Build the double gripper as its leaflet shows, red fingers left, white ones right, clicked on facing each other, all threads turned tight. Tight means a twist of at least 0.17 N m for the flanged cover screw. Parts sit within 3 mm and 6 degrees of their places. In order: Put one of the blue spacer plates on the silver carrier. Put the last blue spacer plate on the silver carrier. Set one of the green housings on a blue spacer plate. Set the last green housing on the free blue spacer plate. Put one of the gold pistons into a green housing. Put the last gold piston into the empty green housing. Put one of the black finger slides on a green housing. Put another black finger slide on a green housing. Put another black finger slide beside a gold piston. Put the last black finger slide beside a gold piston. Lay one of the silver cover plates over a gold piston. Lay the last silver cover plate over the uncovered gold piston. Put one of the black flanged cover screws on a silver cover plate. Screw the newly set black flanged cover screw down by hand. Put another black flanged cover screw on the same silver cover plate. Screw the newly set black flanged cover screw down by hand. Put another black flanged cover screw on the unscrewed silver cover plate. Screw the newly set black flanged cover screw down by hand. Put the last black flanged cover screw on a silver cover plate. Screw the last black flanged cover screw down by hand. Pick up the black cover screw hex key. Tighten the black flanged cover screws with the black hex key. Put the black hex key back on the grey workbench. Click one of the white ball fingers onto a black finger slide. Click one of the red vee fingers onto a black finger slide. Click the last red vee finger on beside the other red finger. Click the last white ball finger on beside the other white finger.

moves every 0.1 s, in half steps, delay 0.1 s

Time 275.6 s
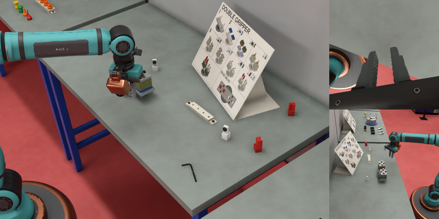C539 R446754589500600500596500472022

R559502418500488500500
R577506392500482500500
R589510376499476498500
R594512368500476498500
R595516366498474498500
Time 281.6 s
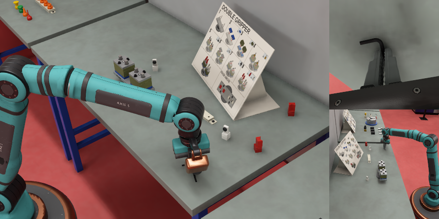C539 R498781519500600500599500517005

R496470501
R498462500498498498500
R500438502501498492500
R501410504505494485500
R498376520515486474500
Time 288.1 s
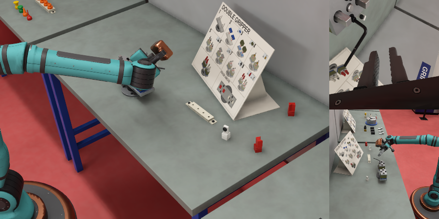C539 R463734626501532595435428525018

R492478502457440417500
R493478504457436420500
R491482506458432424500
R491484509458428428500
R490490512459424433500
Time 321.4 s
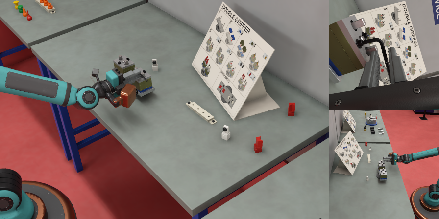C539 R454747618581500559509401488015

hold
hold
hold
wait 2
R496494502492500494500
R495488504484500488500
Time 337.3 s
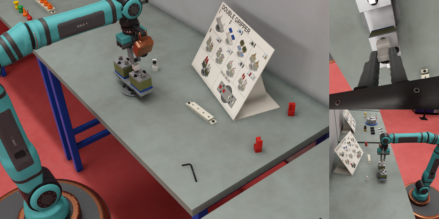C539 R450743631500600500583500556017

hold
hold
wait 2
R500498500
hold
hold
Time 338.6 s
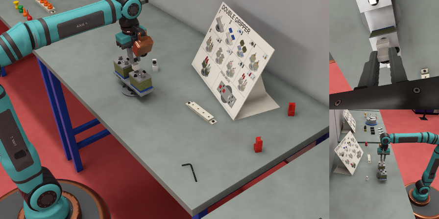C539 R450742631500600500583500556017

hold
R498498499
hold
hold
R498508499
R498516499
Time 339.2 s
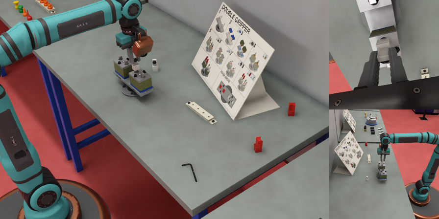C539 R450743631500600500583500556017

R498524499
R498522499
R498520499
R498518499
R498518499
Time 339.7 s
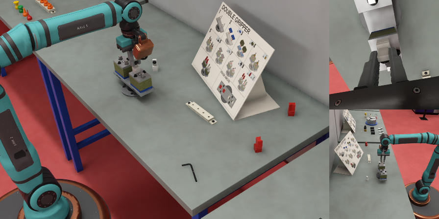C539 R450746631500600500583499556017

R498516499
R498508499
R498500499
R498494499
R498492499
hold
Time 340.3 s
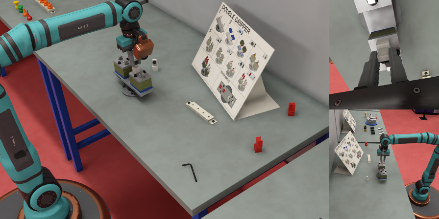C539 R450746631500600500583500556017

hold
R497492498
hold
hold
R498492499500500500510
R498492499500500500508
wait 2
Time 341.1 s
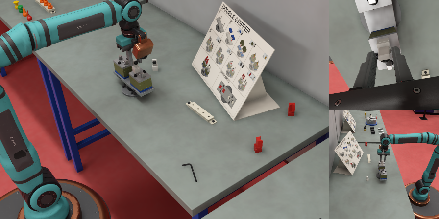C539 R450745631501600500583499556025

R498488499
R498466499
R513456484500498500500
R541466460500494500500
R576482430500486500519
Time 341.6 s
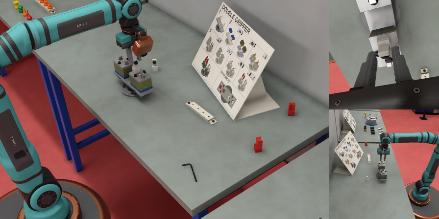C539 R450741631500600500583500556025

R603496406499474502500
R622502390500464500500
R630506383500460500500
R632510379498458499500
R630514378499456499500
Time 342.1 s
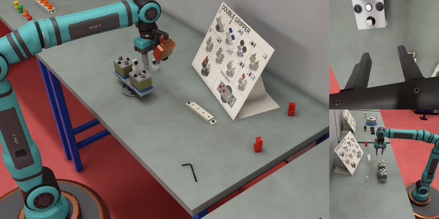C539 R470740614499600501572500569044

R630518379499456499500
R631520379499456498500
R633522380499456498500
R633524380498456497500
R631526382499456498500
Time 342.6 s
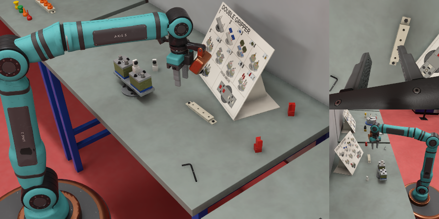C539 R497743590499600501548500588044

R631526380499456498500
R631526381499456498500
R631526380499456498500
R630526383498456499500
R630528384498456498500
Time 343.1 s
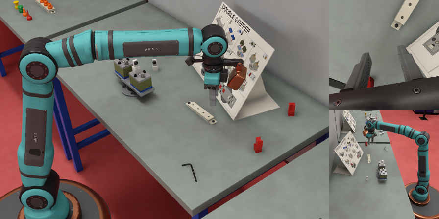C539 R523749566499600501520499598044

R629534385498456498500
R626544386500456498500
R608552400500464498500
R581558426500476498500
R549548455
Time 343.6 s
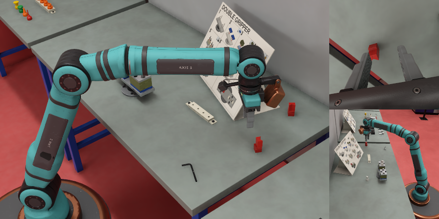C539 R549757543499600501490499599044

hold
R505510493
hold
hold
hold
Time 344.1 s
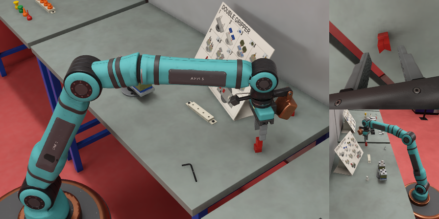C539 R555763538500600501485499599044

hold
hold
R498496502
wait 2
R495514503500502500500
R495532503
R495546503
R498546502
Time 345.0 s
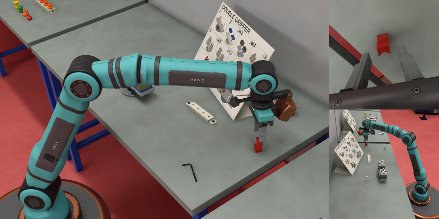C539 R555766538500600500486500599044

R498534500
R498524500
hold
hold
hold
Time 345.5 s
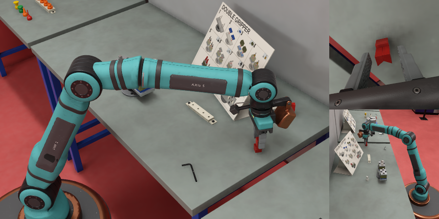C539 R555773538500600500486500599044

R498498502498500500460
R498498502498500500460
R498498502500500500468
hold
R496498499
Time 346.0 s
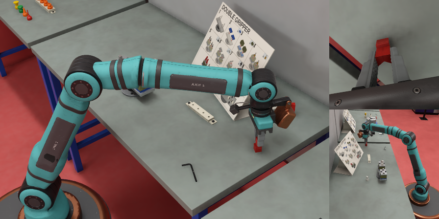C539 R555773538500600500486500599021

hold
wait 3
R498480500
R495460503
R484434516500496500500
R467418536500490500500
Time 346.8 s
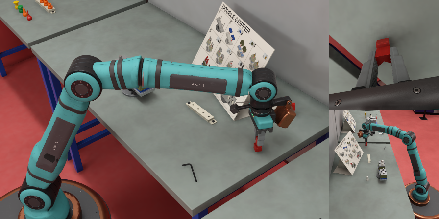C539 R555771538500600500486500599021

R442414568498472498500
R418422596500456500500
R401436619500442500500
R391448628500438500500
R389458632500436500500
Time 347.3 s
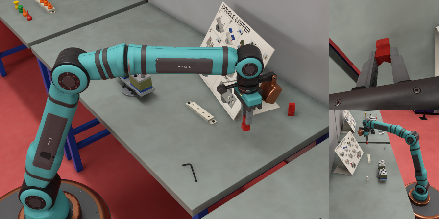C539 R544756552500600500466500594021

R386464632502434501500
R387466633502434501500
R387466633502434501500
R387466635502434501500
R385466634501434501500
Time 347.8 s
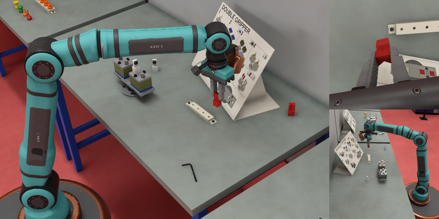C539 R522749578500600499429501570021

R385468635501434502500
R385466634501434502500
R386468635501434502500
R385468632503436501500
R380470629503436501500
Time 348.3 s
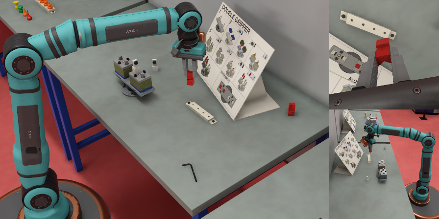C539 R500743605500600499405500531021

R374472625502436500500
R369474617500434500500
R363478610500434500500
R353484599502434502500
R348490590502434502500
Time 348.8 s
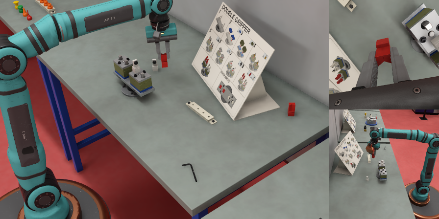C539 R475738629501600499401501486021

R342496578501436502500
R346502571501440503500
R369512556501456503500
R401518540
R441516522
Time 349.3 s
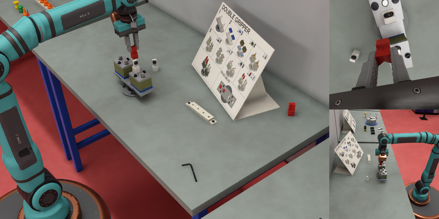C539 R446738645501600499416500446021

hold
hold
R497498501
hold
hold
hold
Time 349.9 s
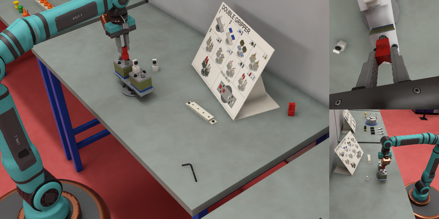C539 R438740648500600500418500443021

hold
R499498497
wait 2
R501504496
R501512496
R501518496
R499518497
R498512499
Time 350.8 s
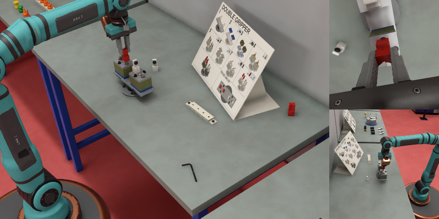C539 R439742648500600500418500443021

hold
hold
hold
hold
R497506498
R498514499
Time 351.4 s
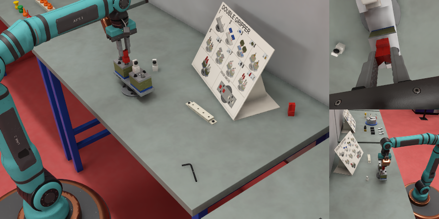C539 R439743648500600500418500443021

R498520499
R498520499
R499518497
R499520497
hold
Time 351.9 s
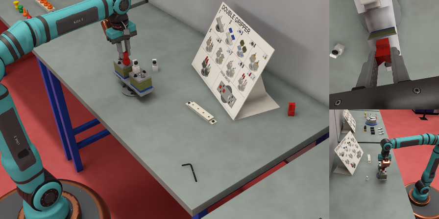C539 R439746648500600500418500443021

hold
R498508499
R498498499
R498494499
R498490496
R498490496
